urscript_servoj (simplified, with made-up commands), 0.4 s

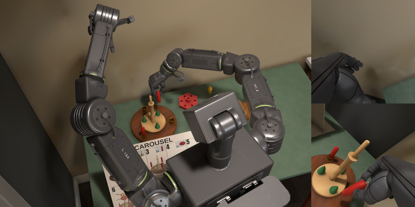R joints 85 31 -95 73 115 -54 -47, 587 -74 175, -2 0 -100, 19 98 0, 5, tips 13 26 105, 15 50 106, 6 38 52, -8 36 47, -18 35 43. L joints 145 16 -120 62 117 -77 38, 581 101 587, 0 0 -100, -100 0 0, 81, tips 13 10 103, 18 -89 104, 3 -90 105, -11 -90 102, -24 -88 86. Torso joints 723. Base. Camera -310 340 1439, 54 -24 -80, -48 -87 -6
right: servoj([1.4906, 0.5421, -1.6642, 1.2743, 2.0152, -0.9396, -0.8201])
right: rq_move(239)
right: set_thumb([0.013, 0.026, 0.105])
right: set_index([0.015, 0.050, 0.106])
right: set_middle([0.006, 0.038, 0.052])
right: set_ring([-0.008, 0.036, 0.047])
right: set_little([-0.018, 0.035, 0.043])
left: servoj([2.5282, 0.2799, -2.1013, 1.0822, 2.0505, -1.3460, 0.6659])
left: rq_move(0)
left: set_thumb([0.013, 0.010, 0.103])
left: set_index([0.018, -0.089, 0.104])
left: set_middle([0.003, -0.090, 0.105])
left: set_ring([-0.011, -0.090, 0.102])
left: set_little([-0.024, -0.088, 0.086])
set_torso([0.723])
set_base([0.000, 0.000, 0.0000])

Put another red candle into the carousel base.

right: servoj([1.3833, 0.2531, -1.6401, 0.8681, 1.9939, -0.8812, -0.8538])
right: rq_move(255)
right: set_thumb([0.017, 0.041, 0.100])
right: set_index([0.016, 0.035, 0.100])
right: set_ring([-0.009, 0.036, 0.047])
left: servoj([2.5295, 0.2788, -2.1002, 1.0802, 2.0517, -1.3482, 0.6652])
set_base([0.000, 0.000, -0.0001])
